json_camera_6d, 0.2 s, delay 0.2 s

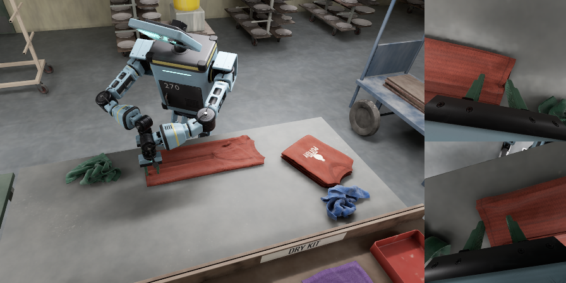R -359 63 1646, -2 75 66, 96 -17 22, 47. L -316 163 1536, -2 75 66, -96 17 -22, 46. Base. Camera 2004, 3 -75 -66
{"right": {"position": [-0.359, 0.063, 1.646], "rotation": [-0.278, -0.635, 0.721, 0.960, -0.169, 0.222], "gripper": 0.047}, "left": {"position": [-0.316, 0.163, 1.536], "rotation": [0.275, 0.638, -0.719, -0.961, 0.165, -0.222], "gripper": 0.046}, "base": [0.000, 0.000, 0.000]}

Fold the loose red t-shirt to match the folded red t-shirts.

{"right": {"position": [-0.360, 0.090, 1.669], "rotation": [-0.279, -0.633, 0.722, 0.960, -0.169, 0.222], "gripper": 0.047}, "left": {"position": [-0.314, 0.190, 1.558], "rotation": [0.276, 0.637, -0.720, -0.961, 0.165, -0.222], "gripper": 0.046}, "base": [0.000, 0.000, 0.000]}
